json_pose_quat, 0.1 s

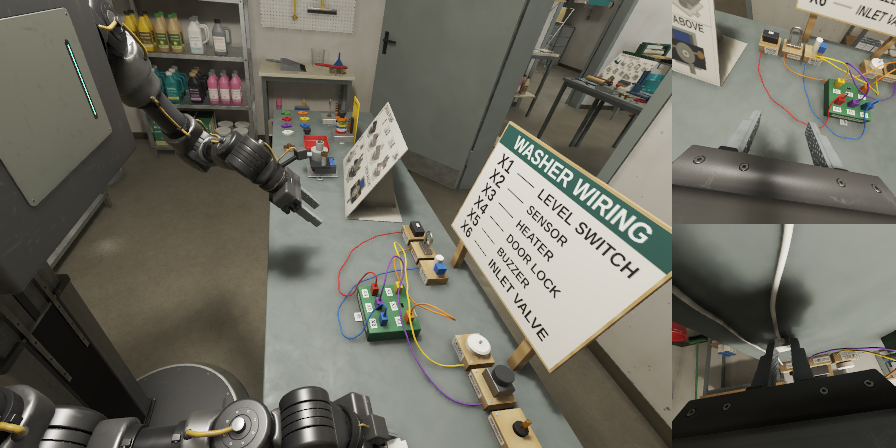R 578 -264 19, 71 2 -71, -2 100 0, 19. L 480 203 167, 71 0 -70, -1 -100 -1, 63. Base. Camera 410 -427 638, 15 77 -62, 99 -13 8
{"right": {"position": [0.578, -0.264, 0.019], "rotation": [0.383, -0.010, 0.924, 0.006], "gripper": 0.019}, "left": {"position": [0.480, 0.203, 0.167], "rotation": [0.002, -0.923, 0.004, -0.385], "gripper": 0.063}, "base": [0.000, 0.000, 0.000]}

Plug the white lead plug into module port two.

{"right": {"position": [0.578, -0.264, 0.025], "gripper": 0.000}}
